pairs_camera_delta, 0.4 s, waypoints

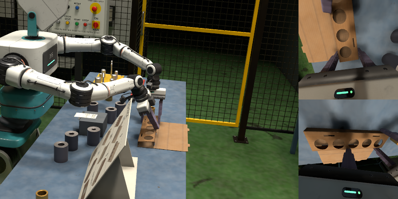R 32 125 1920, 37 78 50, 10 -57 82, 0. L 7 105 2072, -6 97 23, -99 -8 6, 73. Base. Camera 825, 8 -94 -34

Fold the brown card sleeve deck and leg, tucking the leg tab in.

R: position x=-5 y=+8 z=+6 rotation rx=+0.3 ry=-0.2 rz=+0.3 | L: position x=+1 y=-1 z=-2 rotation rx=+0.0 ry=-0.3 rz=-0.1 grip=-10 | base forward=+0 left=+0 turn_left=+0.0
